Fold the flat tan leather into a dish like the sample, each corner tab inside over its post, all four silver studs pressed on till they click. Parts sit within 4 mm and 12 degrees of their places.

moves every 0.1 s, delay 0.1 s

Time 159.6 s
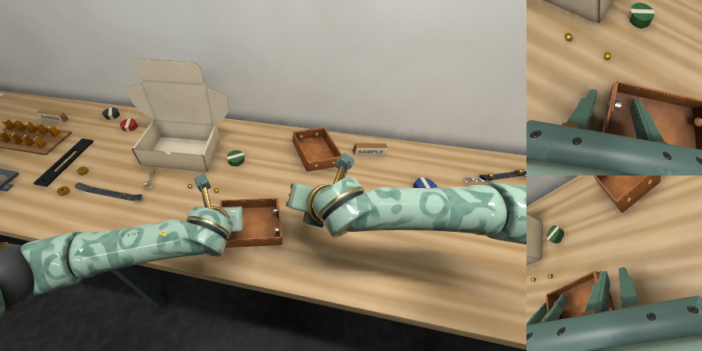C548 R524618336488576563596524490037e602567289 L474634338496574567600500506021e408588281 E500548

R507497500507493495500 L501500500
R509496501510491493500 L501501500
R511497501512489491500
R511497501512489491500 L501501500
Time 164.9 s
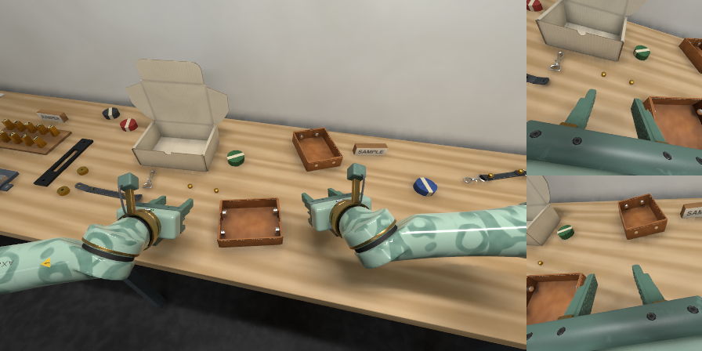C548 R532615336482558580597500522054e612565282 L451616334511557581599500487054e379571264 E500548

done
